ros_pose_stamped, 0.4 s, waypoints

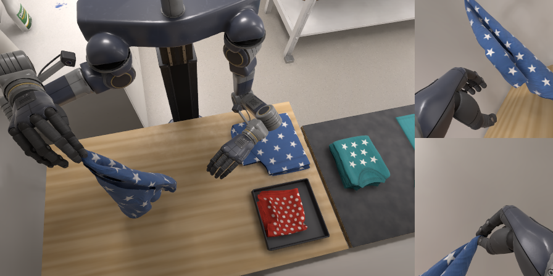R 449 -235 1441, 76 38 -53, 47 24 85, 0, tips 15 41 125, 23 52 126, 9 53 127, -13 47 122, -28 49 109. L 423 45 1074, 36 -59 -72, -38 62 -69, 57, tips 15 -11 125, 21 -83 125, 4 -83 125, -13 -83 122, -27 -85 109. Base. Camera 645 -47 1852, -39 10 -92, 22 97 1
right_pose: {position: {x: 0.4490, y: -0.2351, z: 1.4407}, orientation: {x: 0.460, y: 0.743, z: 0.414, w: 0.255}}
right_gripper: {position: 0.0000}
right_thumb: {thumb_x: 0.0155, thumb_y: 0.0405, thumb_z: 0.1246}
right_index: {index_x: 0.0225, index_y: 0.0525, index_z: 0.1263}
right_middle: {middle_x: 0.0089, middle_y: 0.0533, middle_z: 0.1267}
right_ring: {ring_x: -0.0126, ring_y: 0.0470, ring_z: 0.1218}
right_little: {little_x: -0.0280, little_y: 0.0491, little_z: 0.1094}
left_pose: {position: {x: 0.4225, y: 0.0448, z: 1.0740}, orientation: {x: -0.250, y: 0.894, z: -0.359, w: 0.099}}
left_gripper: {position: 0.0571}
left_thumb: {thumb_x: 0.0147, thumb_y: -0.0106, thumb_z: 0.1247}
left_index: {index_x: 0.0212, index_y: -0.0826, index_z: 0.1253}
left_middle: {middle_x: 0.0039, middle_y: -0.0828, middle_z: 0.1253}
left_ring: {ring_x: -0.0128, ring_y: -0.0832, ring_z: 0.1219}
left_little: {little_x: -0.0275, little_y: -0.0855, little_z: 0.1094}
base: {forward: 0.0000, left: 0.0000, turn_left: 0.000}

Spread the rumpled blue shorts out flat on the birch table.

right_pose: {position: {x: 0.4467, y: -0.2340, z: 1.4620}, orientation: {x: 0.464, y: 0.732, z: 0.422, w: 0.266}}
right_thumb: {thumb_x: 0.0207, thumb_y: 0.0820, thumb_z: 0.1000}
right_index: {index_x: 0.0181, index_y: 0.0271, index_z: 0.1134}
right_middle: {middle_x: 0.0049, middle_y: 0.0386, middle_z: 0.1189}
right_ring: {ring_x: -0.0126, ring_y: 0.0475, ring_z: 0.1218}
right_little: {little_x: -0.0279, little_y: 0.0491, little_z: 0.1094}
left_pose: {position: {x: 0.4216, y: 0.0385, z: 1.0764}, orientation: {x: -0.238, y: 0.893, z: -0.370, w: 0.099}}
left_thumb: {thumb_x: 0.0148, thumb_y: -0.0102, thumb_z: 0.1246}
left_index: {index_x: 0.0212, index_y: -0.0831, index_z: 0.1252}
left_middle: {middle_x: 0.0040, middle_y: -0.0834, middle_z: 0.1253}
left_ring: {ring_x: -0.0127, ring_y: -0.0830, ring_z: 0.1219}
left_little: {little_x: -0.0282, little_y: -0.0848, little_z: 0.1093}
base: {forward: -0.0002, left: 0.0001, turn_left: 0.000}
